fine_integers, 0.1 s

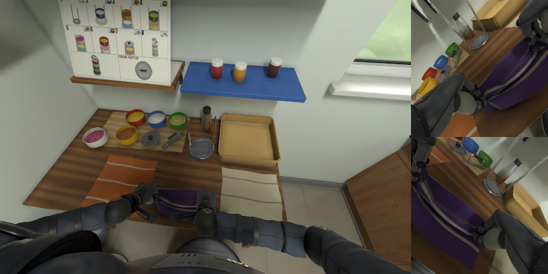R 317 52 20, -2 0 -100, 99 15 -2, 0, tips 14 44 124, 23 49 125, 4 48 125, -13 47 122, -28 49 109. L 310 258 37, 0 1 -100, -98 18 0, 0, tips 15 -37 125, 22 -50 126, 4 -49 125, -12 -47 122, -27 -49 109. Base. Head 8 52. Camera 124 11 750, 61 9 -79, 14 -99 0
31655,5213,1981,-20419,-23695,167,0,1431,4369,12433,2280,4907,12530,416,4777,12501,-1253,4716,12164,-2807,4909,10916,30970,25798,3706,-20071,24112,51,0,1540,-3743,12530,2155,-5049,12571,401,-4866,12500,-1240,-4670,12176,-2721,-4889,10950,0,0,0,1403,9079

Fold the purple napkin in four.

31623,5221,3162,-20412,-23716,265,0,1663,5875,11838,2041,3951,12128,475,4437,12278,-1252,4784,12163,-2793,4981,10915,30976,25803,3713,-20071,24112,52,36,1638,-5605,11883,2042,-4056,12176,441,-4482,12303,-1240,-4663,12176,-2797,-4961,10945,-3,0,0,1423,9080
